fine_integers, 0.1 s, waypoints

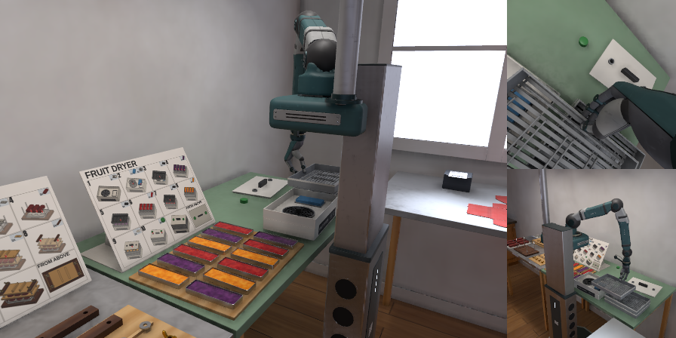R 245 -344 132, -60 1 -80, 80 -4 -60, 6, tips 15 35 124, 24 54 125, 7 57 126. Base. Camera -325 1082 548, 47 -84 -26, -87 -50 2
24544,-34426,13216,-18917,-18185,6130,567,1525,3494,12417,2422,5443,12510,672,5678,12555,0,0,0

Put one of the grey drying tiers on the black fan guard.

22945,-29272,13212,-18569,-18407,6228,0,1633,4789,11987,2320,5001,12327,572,5082,12321,-6,0,-5
